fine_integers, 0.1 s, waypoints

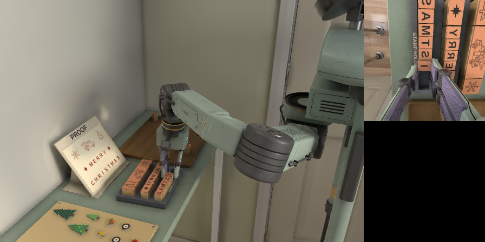R 581 128 45, 6 1 -100, 98 17 6, 21. Base. Camera 170 936 633, 38 -82 -42, -91 -42 0
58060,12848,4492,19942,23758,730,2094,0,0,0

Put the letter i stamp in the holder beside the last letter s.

58063,12916,4363,20092,23968,280,8,26,-19,-3
